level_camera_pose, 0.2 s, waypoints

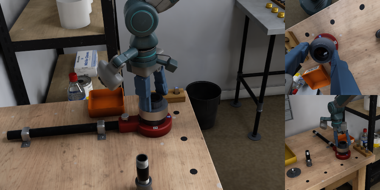R -14 500 700, 1 100 0, -59 1 -81, 65. Camera 594, -3 55 83, 100 5 0
R496625425501600500441501419065

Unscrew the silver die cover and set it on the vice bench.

R494625428500600500409500459065
